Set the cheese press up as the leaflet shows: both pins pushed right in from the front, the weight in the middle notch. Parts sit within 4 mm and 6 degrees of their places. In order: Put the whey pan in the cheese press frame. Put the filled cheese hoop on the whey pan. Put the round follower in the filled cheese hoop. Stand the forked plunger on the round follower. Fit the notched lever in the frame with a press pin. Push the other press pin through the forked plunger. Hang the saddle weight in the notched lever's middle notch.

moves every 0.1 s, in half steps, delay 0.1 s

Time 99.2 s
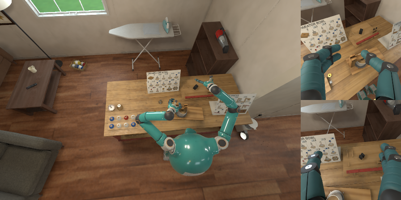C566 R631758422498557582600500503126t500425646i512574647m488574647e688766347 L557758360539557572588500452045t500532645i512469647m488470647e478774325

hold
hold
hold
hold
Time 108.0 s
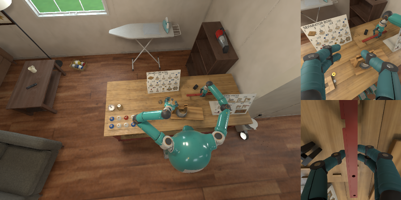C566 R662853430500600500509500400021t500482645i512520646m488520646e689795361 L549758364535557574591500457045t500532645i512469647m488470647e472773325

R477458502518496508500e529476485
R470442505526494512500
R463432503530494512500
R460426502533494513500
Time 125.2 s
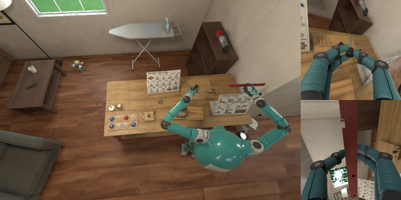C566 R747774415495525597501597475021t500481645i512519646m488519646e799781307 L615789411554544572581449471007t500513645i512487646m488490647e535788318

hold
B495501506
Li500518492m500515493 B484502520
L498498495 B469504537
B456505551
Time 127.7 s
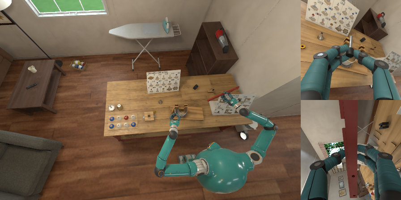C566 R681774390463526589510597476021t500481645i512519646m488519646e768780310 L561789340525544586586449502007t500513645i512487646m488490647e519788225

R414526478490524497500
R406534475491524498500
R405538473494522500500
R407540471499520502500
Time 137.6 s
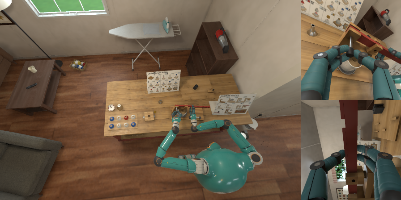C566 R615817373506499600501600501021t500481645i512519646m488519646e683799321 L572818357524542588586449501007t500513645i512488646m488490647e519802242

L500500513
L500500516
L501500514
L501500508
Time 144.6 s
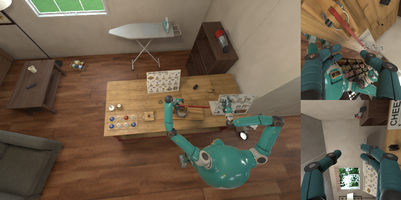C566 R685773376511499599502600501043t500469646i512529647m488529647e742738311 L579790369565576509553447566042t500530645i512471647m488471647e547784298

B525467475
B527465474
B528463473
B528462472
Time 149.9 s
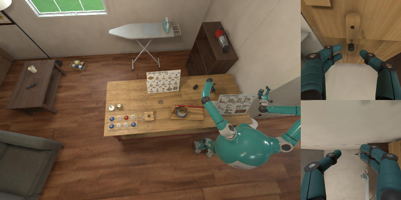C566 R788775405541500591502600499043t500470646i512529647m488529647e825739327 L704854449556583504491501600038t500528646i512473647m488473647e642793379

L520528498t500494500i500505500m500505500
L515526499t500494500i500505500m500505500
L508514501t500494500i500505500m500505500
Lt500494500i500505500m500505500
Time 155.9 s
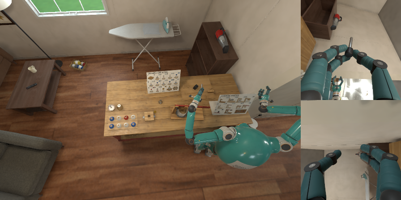C566 R788774405541499591502600500043t500469646i512529647m488529647e825739326 L628773399552491585484401499005t500510645i512485647m488492645e597815284

L462552410501496547500
L460556416500496549500e534528434
L458562420499494551500e537524437
L457566423499494552500e540526442
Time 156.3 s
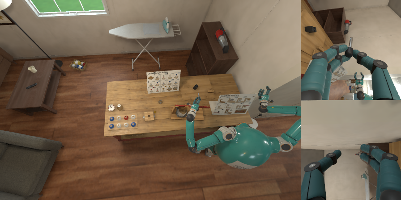C566 R788774405541499591502600500043t500469646i512529647m488529647e825739326 L619783379549507587519402497005t500510645i512485647m488492645e604822268

L456568427498494554500e540524446
L454570431497494556500
L455572435497494558500
L455574440494494559500
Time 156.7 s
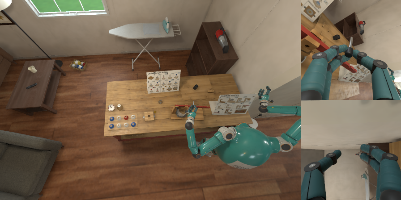C566 R788773405541499591502600500043t500469646i512529647m488529647e825739326 L609798363537525589557418499005t500510645i512485647m488492645e613828256

L456570444493492557500
L463558455494494547500
L473544467496496535500
L485524482497498520500
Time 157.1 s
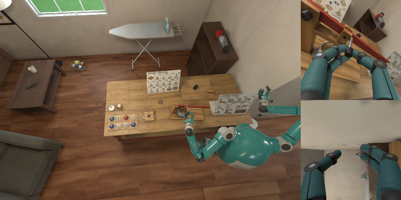C566 R788774405541499591502600500043t500469646i512529647m488529647e825739326 L600813351519540590584447505005t500510645i512485647m488492645e622833248

hold
hold
hold
L501502509503498499500
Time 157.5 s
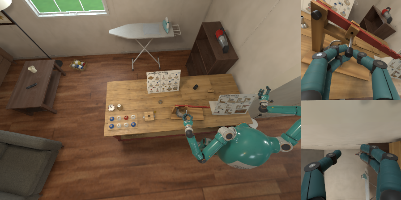C566 R788774405541499591502600500043t500469646i512529647m488529647e825739326 L598816349515542589589455507005t500510645i512485647m488492645e624834247

L502504518504496499500i500524488m500508496
L502506520506494500500
L500504517506494500500
L500502511
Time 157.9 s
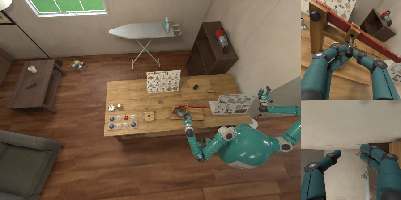C566 R788774405541499591502600500043t500469646i512529647m488529647e825739326 L598817352512540591589454508005t500510645i512485647m488492645e625836248

L501500504
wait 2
L502500501
L501500503
L500500506
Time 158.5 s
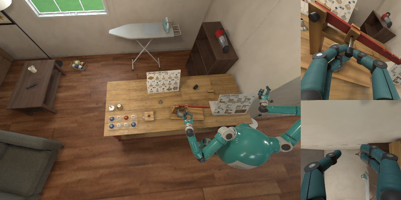C566 R788774405541499591502600500043t500469646i512529647m488529647e825739326 L598817354511538592588454508005t500510645i512485647m488492645e625838248

L500500511
L500500511
L501500509
L500500506
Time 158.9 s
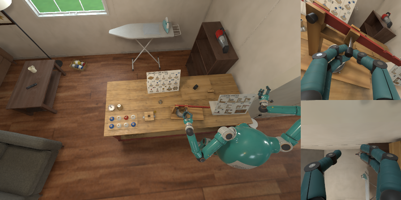C566 R788774405541499591502600500043t500469646i512529647m488529647e825739326 L598817356511538592588454508005t500510645i512485647m488492645e624837249

hold
hold
hold
L501500504
L500500511
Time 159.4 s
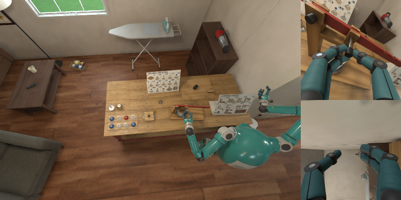C566 R788774405541499591502600500043t500469646i512529647m488529647e825739326 L598817356511538592588454508005t500510645i512485647m488492645e623837250

L501500515
L499500515t500483492i500525487m500507497
L499500508
hold
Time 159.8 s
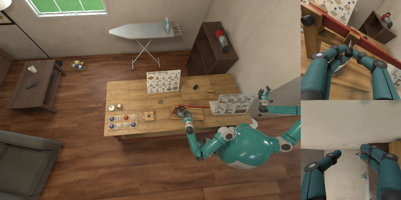C566 R788774405541499591502600500043t500469646i512529647m488529647e825739326 L598817359511538592588454508005t500511645i512485647m488492645e622837251

hold
hold
hold
L502500507
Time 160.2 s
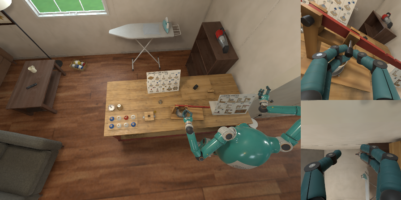C566 R788774405541499591502600500043t500469646i512529647m488529647e825739326 L598817359511538592588454508005t500511645i512485647m488492645e622837252

L501500515
L500500517
L498500516
L501500515
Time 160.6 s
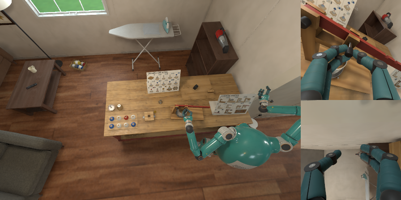C566 R788774405541499591502600500043t500469646i512529647m488529647e825739326 L598817362511538592588454508005t500511645i512485647m488492645e620837253

L501500515
hold
hold
L500500500
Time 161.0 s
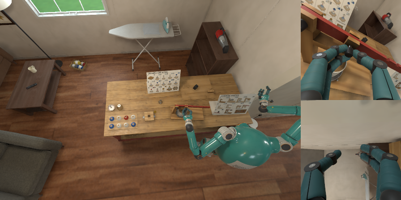C566 R788774405541499591502600500043t500469646i512529647m488529647e825739326 L599817365511538592588454508005t500511645i512485647m488492645e619836255

hold
Lt500487494i500519491m500505498
Lt500495498i500507497m500502499
Lt500501500i500499500m500499500
L499500497t500502500i500498500m500498500
Lt500503500i500498500m500497500
Lt500504500i500497500m500495500
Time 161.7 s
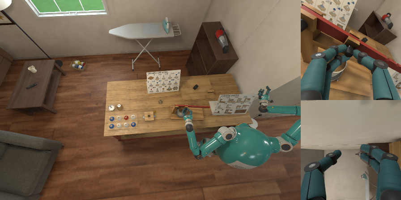C566 R788774405541499591502600500043t500469646i512529647m488529647e825739326 L599817365511538592588454508009t500512645i512482647m488491646e619837255

L501498498498500499500t500508500i500494499m500490500
L501498485489500500500i500496499
L497498471480500502500i500498500m500494501
L489500464478500501500i500502500
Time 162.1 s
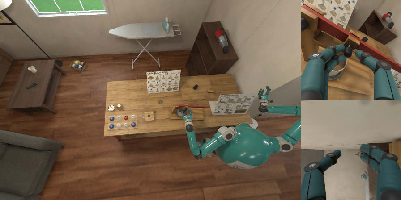C566 R788774405541499591502600500043t500469646i512529647m488529647e825739326 L598817363511541590588454510022t500519645i512478646m488483646e618834254

L482504466481500500500
L472508477487500500500
L469510491
L479508505
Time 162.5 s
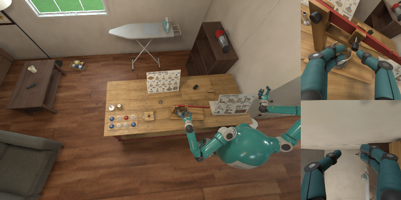C566 R788774405541499591502600500043t500469646i512529647m488529647e825739326 L595818356511553584589456516024t500521645i512479646m488480647e616827250

L494502517
L500500523
L500500523
L501500515
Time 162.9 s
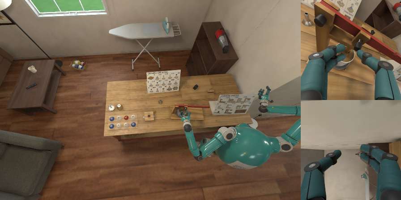C566 R788774405541499591502600500043t500469646i512529647m488529647e825739326 L592819359511553584589456516025t500522645i512480646m488480647e614827253

L500502506
L498500489t500498500
L497496473
L499488468
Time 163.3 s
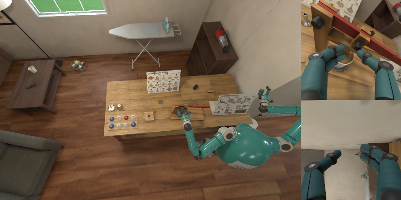C566 R788774405541499591502600500043t500469646i512529647m488529647e825739326 L592819360511553584589456516025t500522645i512480646m488480647e614826253

L500484470
L500490481t500501500
Lt500501500
hold
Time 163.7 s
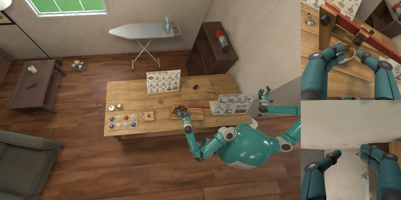C566 R788774405541499591502600500043t500469646i512529647m488529647e825739326 L592817354511553584589456516024t500520645i512480646m488480647e616826250

hold
L498510512
L496518524
L494516528
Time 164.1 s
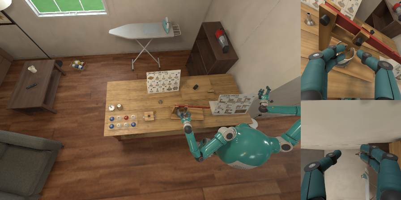C566 R788774405541499591502600500043t500469646i512529647m488529647e825739326 L592817355511553584589456516025t500521645i512480646m488480647e616826250

L497512527
L499506521
L502502518
L500500511
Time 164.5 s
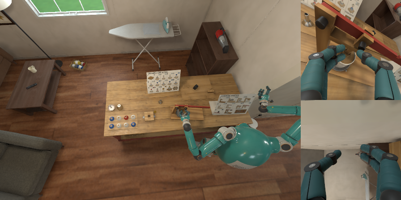C566 R788774405541499591502600500043t500469646i512529647m488529647e825739326 L591820361511553584589456516024t500521645i512480646m488480647e614827253

L499500504
L499498491
L500494477t500501501
L499490468
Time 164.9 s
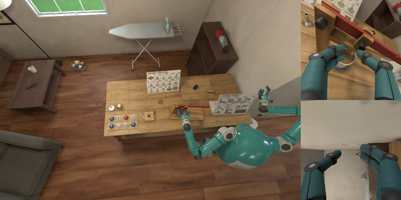C566 R788774405541499591502600500043t500469646i512529647m488529647e825739326 L591820360511553584589456516024t500521645i512480646m488480647e614827254

L499486468
L498490480
hold
hold
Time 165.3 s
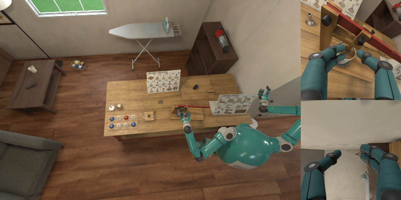C566 R788774405541499591502600500043t500469646i512529647m488529647e825739326 L591818354511553584589456516025t500521646i512480646m488480647e616826250

L502480511505504493500t500504500i500496500m500496500
L506458525511508487500t500512500i500488500m500487500
L509436541516512480500t500520500i500480500m500479500
L512424551518514472500t500520500i500480500m500479500
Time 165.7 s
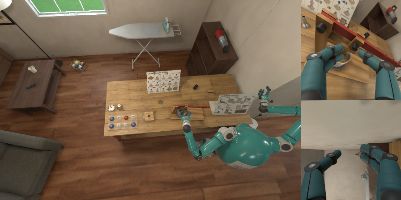C566 R788774405541499591502600500043t500469646i512529647m488529647e825739326 L592811358518548586586450510038t500528646i512473647m488473647e614825253

L514416558519516471500i500486500
L517418561521516471500
L523420567518516472500
L526424571516516472500
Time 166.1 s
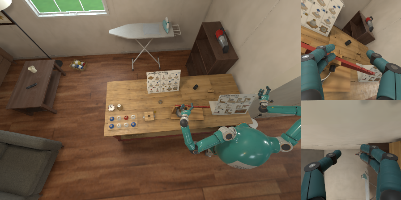C566 R788774405541499591502600500043t500469646i512529647m488529647e825739326 L596793371537530588573432492072t500545646i512457647m488456647e604823267

L529430574516516474500
L532436577515516476500
L537440581512514479500
L540446584511514481500
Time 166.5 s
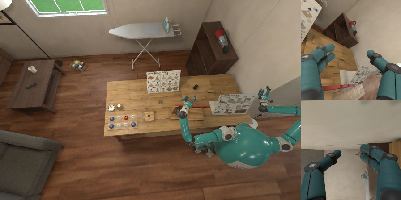C566 R788774405541499591502600500043t500469646i512529647m488529647e825739326 L603778387552512585557421476072t500545646i512456647m488456647e598819284

L543456587509514482500
L545464590508512484500
L548472591505510485500e498474571
L551478590504508489500e500468568
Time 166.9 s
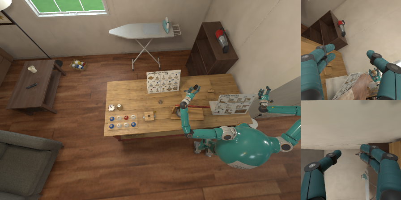C566 R788774405541499591502600500043t500469646i512529647m488529647e825739326 L613768406561500579544416467072t500545646i512456647m488456647e595815302

L555486591501506492500
L556494594500504494500
L557502592499504496500
L557508592499502497500
